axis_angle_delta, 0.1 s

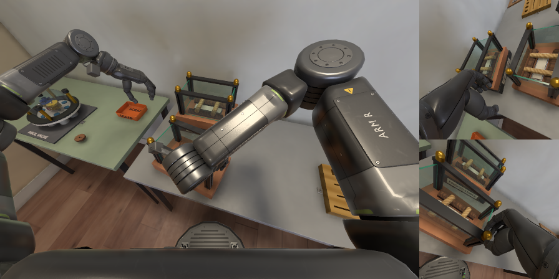R 293 7 215, 0 0 -100, 89 -46 0, 17, tips 10 31 123, 22 63 125, 3 63 125, -12 58 121, -28 59 109. L 564 270 290, -1 0 -100, -43 90 1, 46, tips 15 -16 124, 21 -77 126, 4 -77 125, -12 -78 122, -28 -79 109. Base. Head 0 51. Camera 71 3 650, 62 0 -79, 0 -100 0

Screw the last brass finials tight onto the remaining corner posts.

right position: -0.1 -0.1 0.0; rotation: -0.01 0.02 -1.00 3.0; gripper: 0.1; thumb: 1.1 2.6 -1.0; index: -0.2 -1.6 -0.6; middle: 0.1 -0.9 -0.4; ring: 0.0 0.0 0.0
left position: 0.0 0.0 0.0; gripper: 4.6; thumb: 0.0 0.0 0.0; index: 0.0 -0.1 0.0; middle: 0.0 0.0 -0.1; ring: 0.0 0.0 0.0; little: 0.0 0.0 0.0
base: 0.0 0.0 0.0
head: 0.1 0.0
